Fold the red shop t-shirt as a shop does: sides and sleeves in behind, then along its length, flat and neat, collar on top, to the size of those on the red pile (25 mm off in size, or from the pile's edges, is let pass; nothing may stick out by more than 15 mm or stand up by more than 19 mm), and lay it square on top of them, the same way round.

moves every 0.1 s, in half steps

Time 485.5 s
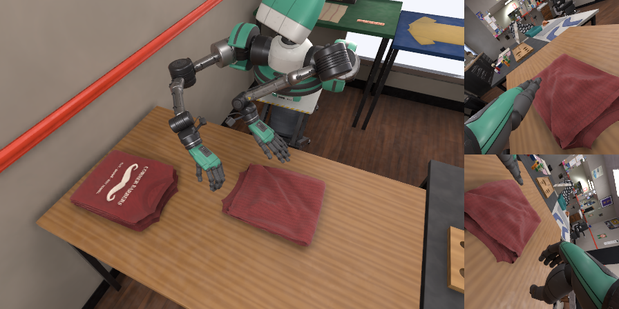C548 R480698403487594467589496454051t515514624i521580626m504579625r488580622l473582609e454662509 L529711441497599488417504556029t555396575i526357597m504346602r482355598l460377585e579620451

R477484508503512501500 L524510489496494491500
R478486510502514499500 L525512491498494489500t501500500
R480488513502516499500 L527510490498494489500t502500500
R481488515501518497500 L527510487497494488500t499500500
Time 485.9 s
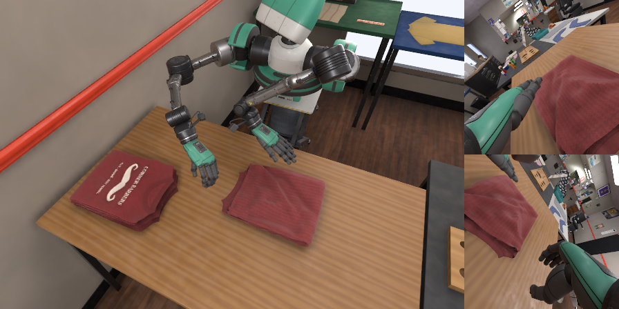C548 R476695406484594470583496445051t515514624i521580626m504579625r488580622l473582609e451660512 L535713439505599486415512552030t556396574i526357597m504346602r482355598l460377585e578621450

R482488519499522496500 L527512487495494489500t499500500
R484490523498524494500 L527514487496494491500
R485490524497526492500 L528514488498494489500e497504499
R487490528496528491500 L528514488498494489500
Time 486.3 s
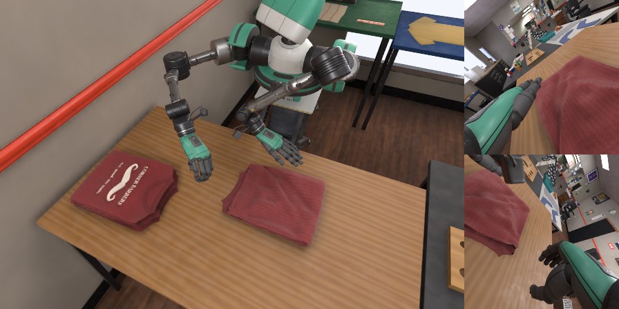C548 R472693410484595472572492431051t515514624i521580626m504579625r488580622l473582609e447659519 L541716436513598484414519548030t555396574i526357597m504346602r482355598l460377585e578623450

R488490529497530488500e479490548 L527514487498496489500
R489492531497530488500e482488548 L527514487498496489500e506518487
R492492532495532489500 L530514487496496491500e512526478
R495494532495532489500 L530516487497496492500e513524480
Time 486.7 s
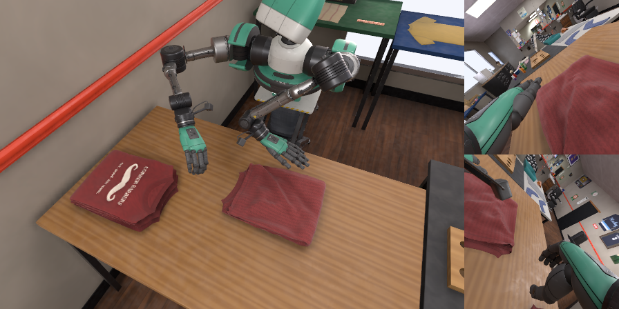C548 R470692417485595472553484417051t515514624i521580626m504579625r488580622l473582609e443657529 L548719433521596483414526545030t555396574i526357597m504346602r482355598l460377585e578626447

R499494532495532489500 L529516486497496492500
R501494531497532488500 L529516486499498491500
R502494528497532488500 L529516486498498489500
R503496527498532489500 L532518486498498489500e507516488
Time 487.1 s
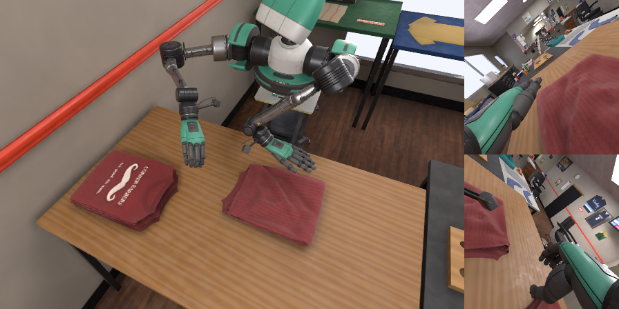C548 R470691423487595473531478407051t515514624i521580626m504579625r488580622l473582609e441657537 L554723430527595482416532543030t555396574i526357597m504346602r482355598l460377585e580629445

R505498523499530491500 L533518485497498492500e509524484
R509500521499528491500 L533518485497498492500
R509502521499528491500 L533520485497498492500
R507498522499528491500 L532518483497498492500
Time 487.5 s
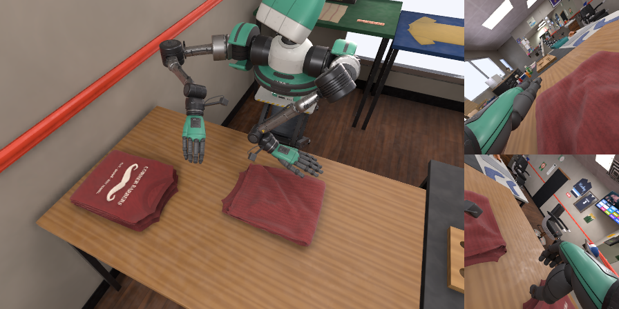C548 R472691428488596474509475404051t515514624i521580626m504579625r488580622l473582609e440657540 L561727427533593481417538541030t555396574i526357597m504346602r482355598l460377585e581633443

R507500522500528493500 L529520486499498491500
R507500522500528493500 L527520487500498493500
R509500521500528493500 L524520489498498494500
R509500521500526493500 L522520490
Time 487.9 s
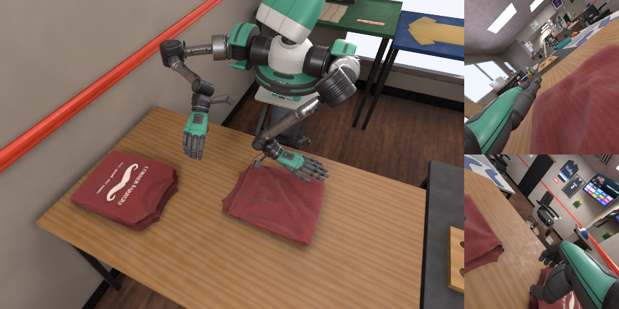C548 R473691433488596477488475404051t515514624i521580626m504579625r488580622l473582609e440657542 L567731424538591481418542539030t555396574i526357597m504346602r482355598l460377585e582636441

R508502519500526493500 L516522492498500497500e491510501
R506502520500526493500e501494497 L513520491e488506503
R508502519500524493500 L508520494e486508504
R507500517500522493500 L505522497e488510503
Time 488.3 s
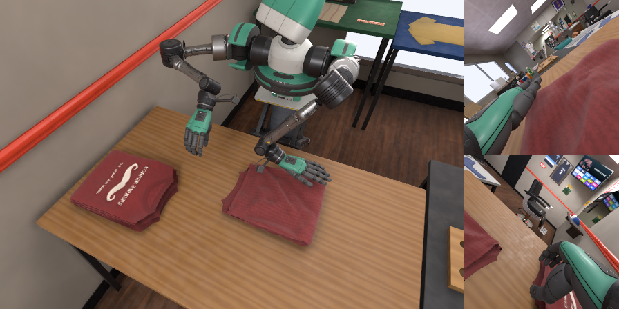C548 R475692437489597478470476408051t515514624i521580626m504579625r488580622l473582609e440657541 L569736423539590481419544539030t555396574i526357597m504346602r482355598l460377585e580638441

R507502517501522494500 L503524498502500499500
R507502517501520494500 L502524496
R505504516501520494500 L502524496
R504504514501518494500 L501522497e504522492
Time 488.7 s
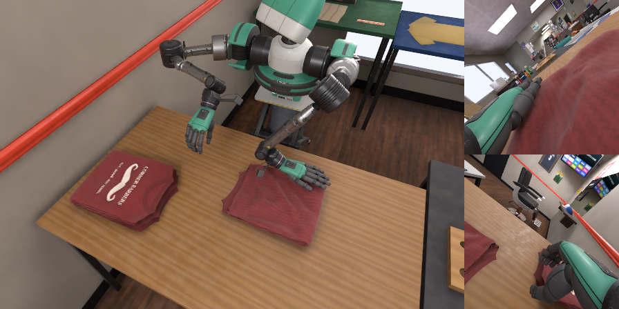C548 R476693440490598480455478413051t515514624i521580626m504579625r488580622l473582609e440657540 L570741422540590481419544539030t555396574i526357597m504346602r482355598l460377585e579642441

R507504514501518494500 L501522497
R506502513501516497500 L502522499
R505502511501514497500 L502520499
R503502512501514497500 L500518500
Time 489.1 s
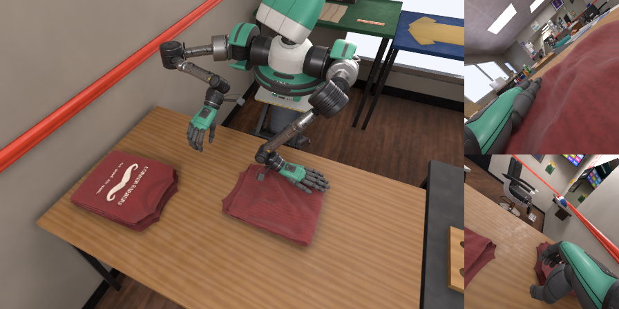C548 R477693443491598482445480419051t515514624i521580626m504579625r488580622l473582609e440657538 L570745421540590481419544539030t555396574i526357597m504346602r482355598l460377585e579646440

R503502508 L499510498
hold
L500500500
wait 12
L500502500
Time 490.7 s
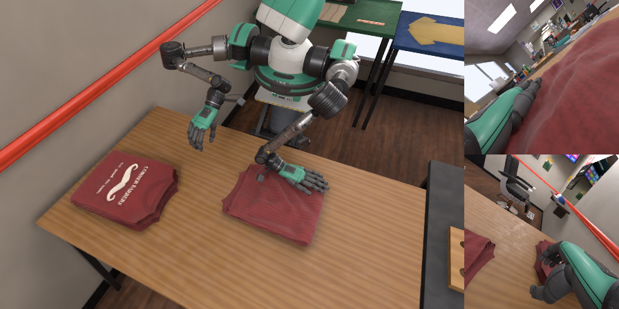C548 R477694443491598482443480420051t515514624i521580626m504579625r488580622l473582609e441657538 L570746421540590481419544539030t555396574i526357597m504346602r482355598l460377585e578647440

L499506498e505508497
L499510498e502516496
L499512498
L500512500
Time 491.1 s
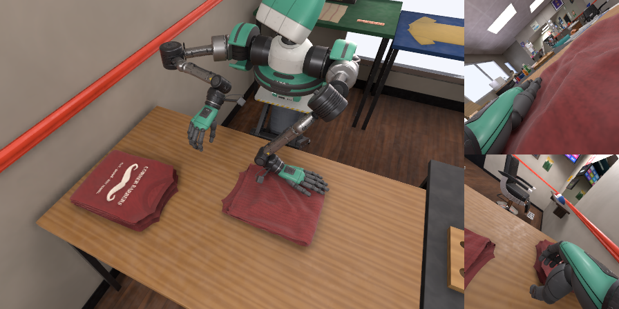C548 R477694443491598482443480420051t515514624i521580626m504579625r488580622l473582609e441658538 L570748421540590481419544539030t555396574i526357597m504346602r482355598l460377585e579650440

L500512500t501500500
L500512500
L500512500
L500510500
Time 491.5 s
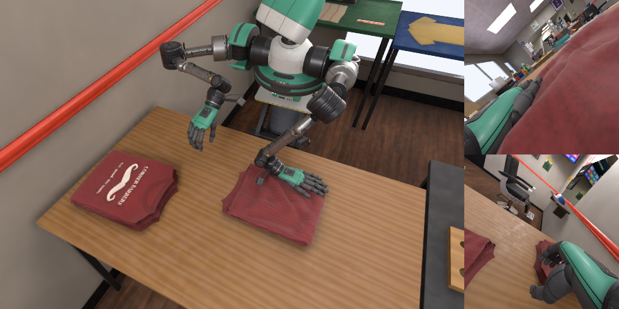C548 R477694443491598482443480420051t515514624i521580626m504579625r488580622l473582609e441657538 L570751421540590481419544539030t556396574i526356597m504346602r482355597l460377585e578652440

Li501501500m501501500
hold
Lt501500500
hold
Lt501501500i501501501m500500501
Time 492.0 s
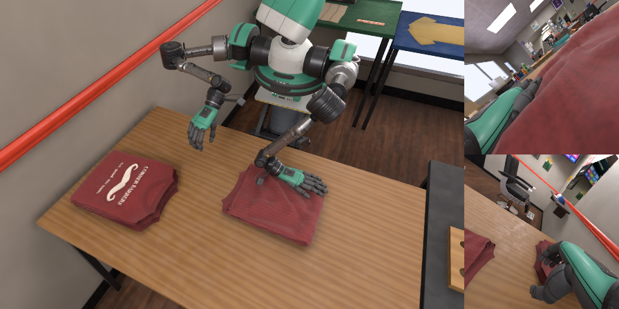C548 R477694443491598482443480420051t515514624i521580626m504579625r488580622l473582609e441657538 L570751421540590481419544539030t557396574i527356596m505347601r482355597l460377585e578652440

L500502500502500499500t499500500
Li501501502
Li500501502
Lt498499501
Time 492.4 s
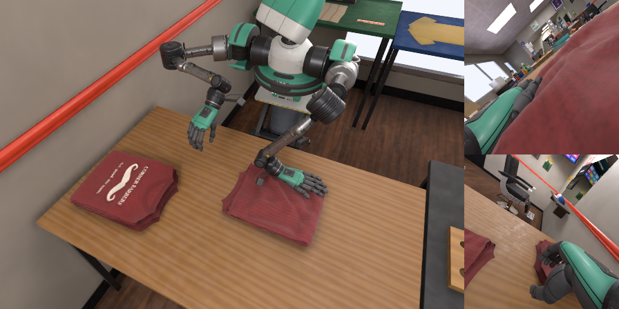C548 R477694443491598482443480420051t515514624i521580626m504579625r488580622l473582609e441657538 L570751421540590482419544539030t556396574i527356596m505346602r482355597l460377585e578652440

Lt500500501m500501501
hold
Lt499501500
Lt501501500
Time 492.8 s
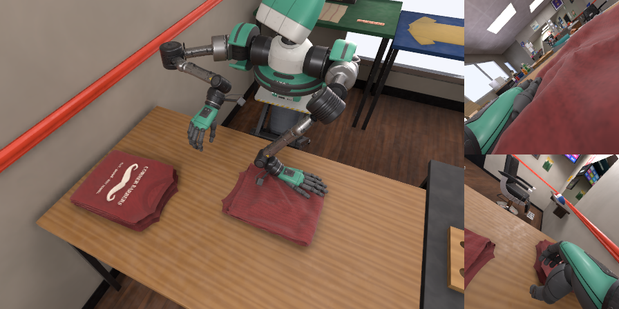C548 R477694443491598482443480420051t515514624i521580626m504579625r488580622l473582609e441657538 L570751421540590481419544539030t555396574i527357597m505347602r482355597l460377585e578652440

L502504499t500501500
L502508499
L500510500t499500501m499501501
L500512500t498499501
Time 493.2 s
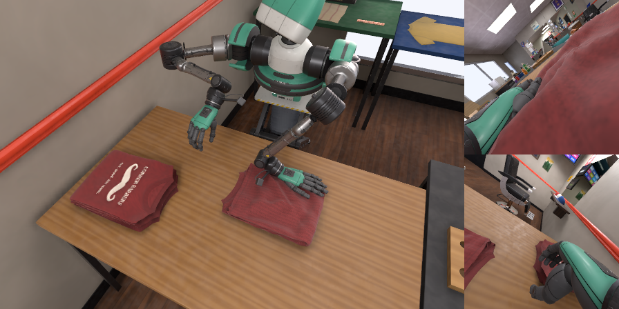C548 R477694444491598482443480420051t515514624i521580626m504579625r488580622l473582609e441657538 L570751421540590481419544539030t555396574i527356596m504347602r482355597l460377585e578653440

hold
Lt500500501
hold
Li501502503
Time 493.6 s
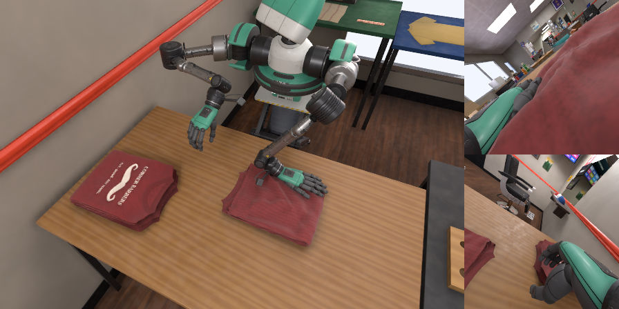C548 R477694444491598482443480420051t515514624i521580626m504579625r488580622l473582609e441657538 L569752421540590481419544539030t556396574i526356596m504347602r482355597l460377585e578653440

Lt500501501
Lt501501501m501501502
Lt500501501i501501501
hold
